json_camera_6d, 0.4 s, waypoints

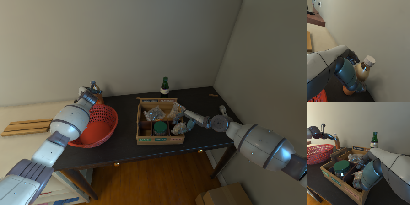R 145 143 838, -61 61 50, -29 -77 57, 44, tips 22 25 153, 30 90 155, 5 91 155. L -444 -88 1043, 21 -13 97, 97 16 -18, 84, tips 22 -6 153, 30 -110 154, 6 -111 154. Base. Head 8 42. Camera 1533, 0 -74 -67
{"right": {"position": [0.145, 0.143, 0.838], "rotation": [-0.733, -0.206, -0.648, -0.291, -0.766, 0.574], "gripper": 0.044, "thumb": [0.022, 0.025, 0.153], "index": [0.030, 0.090, 0.155], "middle": [0.005, 0.091, 0.155]}, "left": {"position": [-0.444, -0.088, 1.043], "rotation": [0.132, -0.978, -0.161, 0.970, 0.161, -0.184], "gripper": 0.084, "thumb": [0.022, -0.006, 0.153], "index": [0.030, -0.110, 0.154], "middle": [0.006, -0.111, 0.154]}, "base": [0.000, 0.000, 0.000], "head": [0.140, 0.732]}

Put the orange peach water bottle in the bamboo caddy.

{"right": {"position": [0.145, 0.144, 0.838], "rotation": [-0.733, -0.207, -0.648, -0.291, -0.765, 0.574], "gripper": 0.032, "thumb": [0.022, 0.031, 0.153], "index": [0.030, 0.082, 0.155], "middle": [0.005, 0.084, 0.155]}, "left": {"position": [-0.444, -0.088, 1.044], "rotation": [0.132, -0.978, -0.161, 0.970, 0.161, -0.184], "gripper": 0.069, "thumb": [0.021, -0.014, 0.153], "index": [0.030, -0.101, 0.154], "middle": [0.006, -0.103, 0.154]}, "base": [0.000, 0.000, 0.000], "head": [0.140, 0.732]}
